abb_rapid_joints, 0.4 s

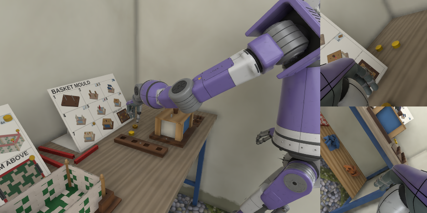R joints -54 19 -4 118 7 -1 -28, 96 -201 769, 31 -18 -93, 80 58 15, 96, tips 15 -12 123, 21 106 124, 4 106 125, -13 107 122. L joints 56 34 -41 57 46 -43 5, 621 302 862, 5 0 -100, -99 10 -5, 43, tips 15 -18 124, 23 -76 125, 6 -76 125, -10 -40 66. Torso joints 515. Base. Camera -193 823 1303, 71 -61 -36, -64 -77 4
T_ROB_R: MoveAbsJ [-53.9,18.5,-3.7,118.3,7.1,-0.8,-27.7], vmax, fine, tool0;
T_ROB_R: g_MoveTo 96.0;
T_ROB_R: Set_thumb [15.0,-12.1,123.1];
T_ROB_R: Set_index [21.1,105.7,124.2];
T_ROB_R: Set_middle [4.0,106.4,125.3];
T_ROB_R: Set_ring [-12.5,106.7,121.6];
T_ROB_L: MoveAbsJ [56.1,33.9,-41.2,57.0,46.3,-42.9,5.0], vmax, fine, tool0;
T_ROB_L: g_MoveTo 43.0;
T_ROB_L: Set_thumb [14.7,-18.1,124.4];
T_ROB_L: Set_index [23.4,-76.0,125.3];
T_ROB_L: Set_middle [6.0,-76.1,125.3];
T_ROB_L: Set_ring [-10.2,-40.2,65.9];
Set_torso [515.2];
Set_base [0.0,0.0,0.0];

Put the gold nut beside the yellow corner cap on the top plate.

T_ROB_R: Set_thumb [14.9,-12.0,123.1];
T_ROB_R: Set_index [21.1,105.6,124.3];
T_ROB_R: Set_ring [-12.6,106.7,121.6];
T_ROB_L: MoveAbsJ [56.1,30.3,-41.5,48.4,48.3,-37.3,-0.2], vmax, fine, tool0;
T_ROB_L: g_MoveTo 43.2;
T_ROB_L: Set_thumb [15.0,-18.2,124.4];
T_ROB_L: Set_index [23.5,-75.4,125.3];
T_ROB_L: Set_middle [6.0,-75.5,125.3];
T_ROB_L: Set_ring [-10.3,-40.9,65.1];
Set_base [-0.1,0.2,0.0];
